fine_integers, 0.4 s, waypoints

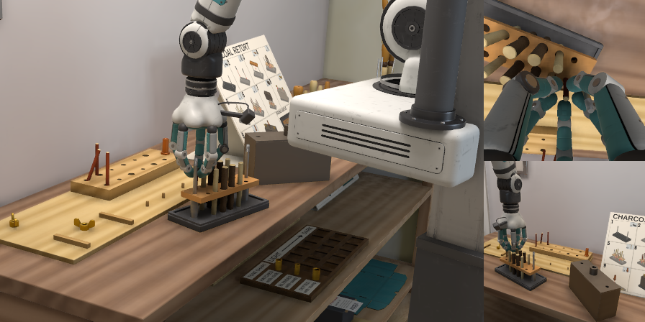R 475 69 105, 1 0 -100, 56 83 0, 19, tips 0 -17 147, 17 -5 147, 10 14 147, -10 14 146, -16 -5 146. Base. Camera -531 1188 580, 60 -75 -29, -77 -64 6
47490,6892,10545,9274,29960,0,1919,0,-1745,14667,1659,-498,14657,1036,1442,14698,-1044,1415,14628,-1638,-500,14648,0,0,0

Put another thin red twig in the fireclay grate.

48103,7080,15213,9275,29959,-1,2215,0,-1941,14666,1858,-599,14657,1138,1543,14698,-1143,1562,14628,-1839,-602,14648,-2,-5,-3
